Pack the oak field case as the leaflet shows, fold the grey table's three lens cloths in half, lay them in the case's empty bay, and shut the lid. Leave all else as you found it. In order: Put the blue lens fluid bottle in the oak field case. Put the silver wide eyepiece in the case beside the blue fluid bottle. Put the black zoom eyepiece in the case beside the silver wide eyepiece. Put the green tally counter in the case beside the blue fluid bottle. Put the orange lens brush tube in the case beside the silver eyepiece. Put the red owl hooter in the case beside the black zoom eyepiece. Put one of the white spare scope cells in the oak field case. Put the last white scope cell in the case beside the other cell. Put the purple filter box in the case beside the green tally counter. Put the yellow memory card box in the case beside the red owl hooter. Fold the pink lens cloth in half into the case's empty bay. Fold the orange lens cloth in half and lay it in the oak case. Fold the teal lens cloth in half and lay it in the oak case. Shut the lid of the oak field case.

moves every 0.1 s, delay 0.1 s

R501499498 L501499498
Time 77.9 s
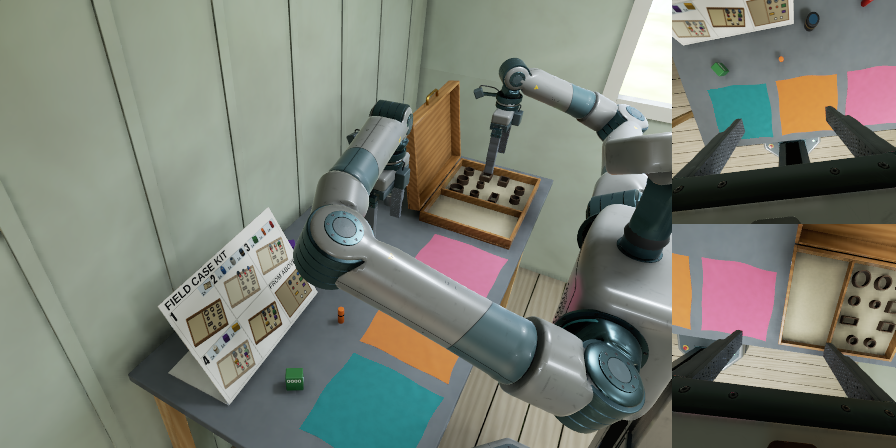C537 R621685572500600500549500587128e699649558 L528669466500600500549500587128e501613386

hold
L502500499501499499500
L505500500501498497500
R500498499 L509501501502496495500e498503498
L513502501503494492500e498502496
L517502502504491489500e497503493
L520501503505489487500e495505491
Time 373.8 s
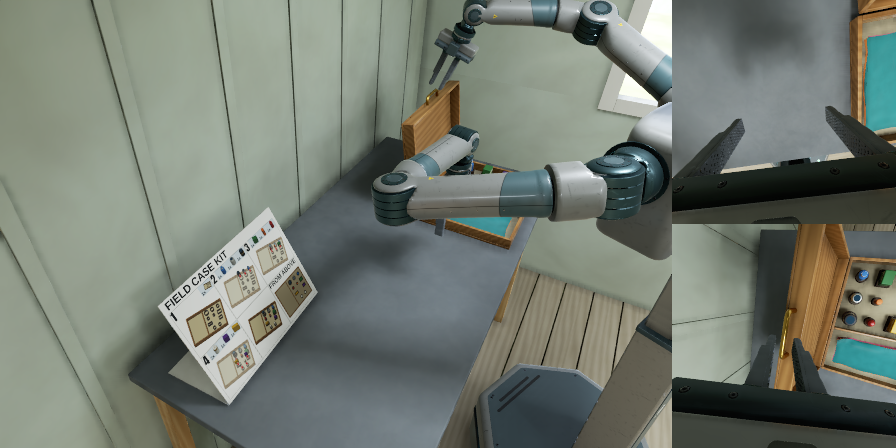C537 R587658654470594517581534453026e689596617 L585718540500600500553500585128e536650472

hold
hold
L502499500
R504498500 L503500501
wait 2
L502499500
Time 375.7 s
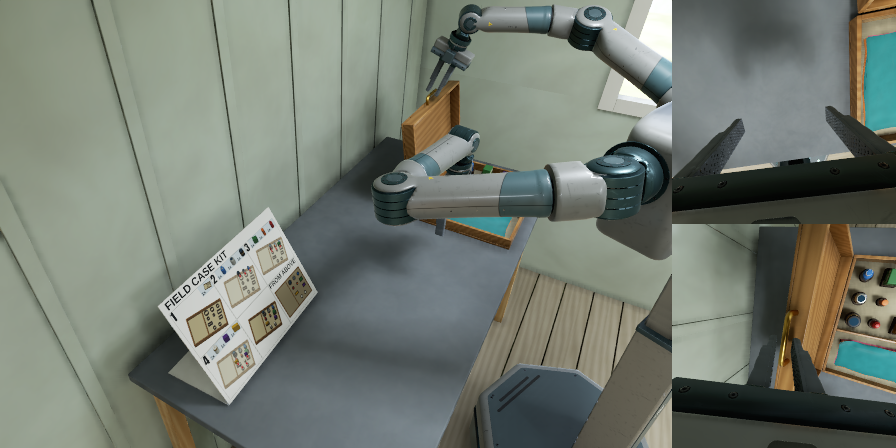C537 R584665656471594517581534453023e686600617 L585718541500600500553500585128e536650472

R499506500
R500504500
hold
hold
hold
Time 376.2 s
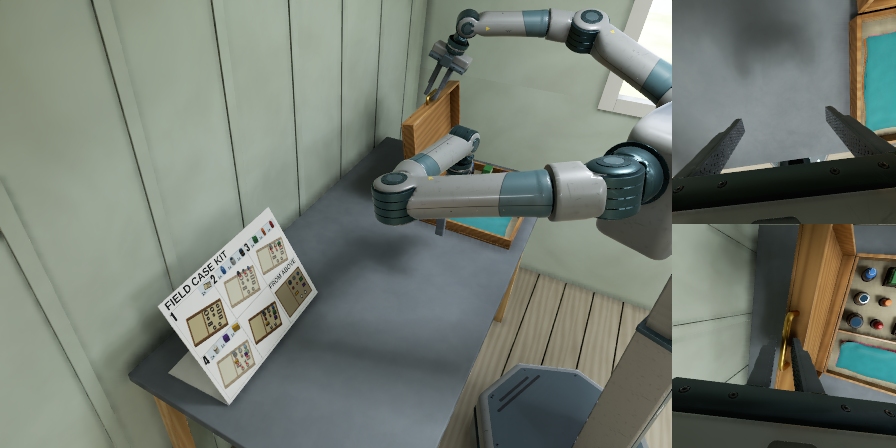C537 R583668656470594517581534453023e685602617 L585718541500600500553500585128e536650472

R502499499500500500496
hold
R502499499500500500496
R502499499500500500496
hold
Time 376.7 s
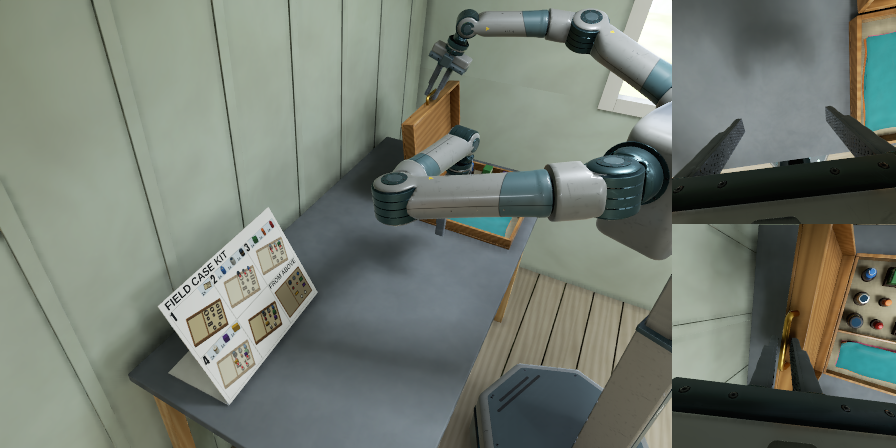C537 R583668656471594517581534453018e685602617 L585718541500600500553500585128e536650472

R502499499500500500496
hold
R501499500500500500497
hold
hold
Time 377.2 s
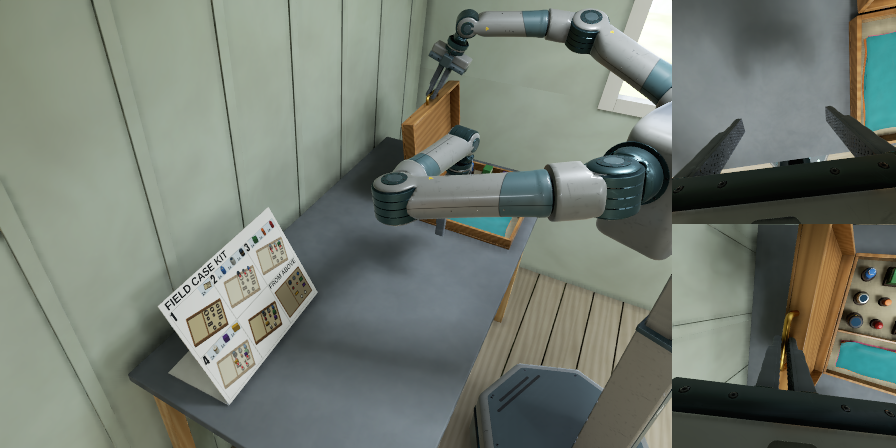C537 R583668656471594517581534452010e685602617 L585718541500600500553500585128e536650472

hold
R502499500501499500497
R502499500501499500505
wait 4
R504498498
R507497496
R512496494e509493502
R516495492
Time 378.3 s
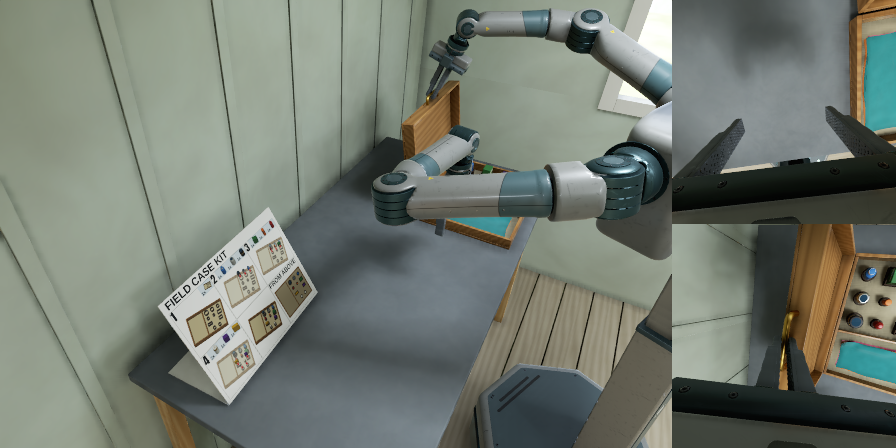C537 R584668656471594517581534452010e686602618 L585718541500600500553500585128e536650472

R519495490
R520495490
R521495489
R523496488
R526496487
